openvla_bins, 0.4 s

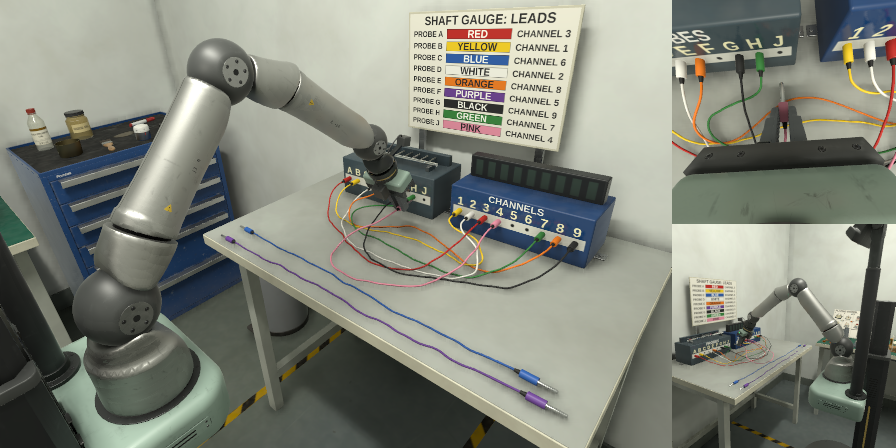R 163 -49 1068, 41 57 71, 72 28 -64, 12. Base. Camera 557, -7 -88 -47

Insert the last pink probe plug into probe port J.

149 126 151 128 128 128 0 128 128 128
